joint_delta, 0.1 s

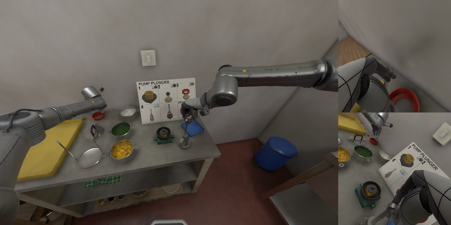R joints 93 68 -87 118 -103 45 -141, 540 -101 215, 3 2 -100, 77 64 3, 0, tips 17 41 133, 17 62 134, 7 49 67, -11 46 60. L joints 65 54 -78 61 49 -69 117, 810 537 65, 23 -5 -97, -20 -98 0, 101, tips 9 8 134, 26 -109 136, 6 -111 135, -11 -43 72. Torso joints 696. Base. Camera 142 -1 604, 76 -1 -65, -2 -100 0

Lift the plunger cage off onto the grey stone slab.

R500500500500500500500508t498490500i499508501m500499503r500499503 L500500500500500500500501t500500500i500498500m500500500r500500501 B500500500
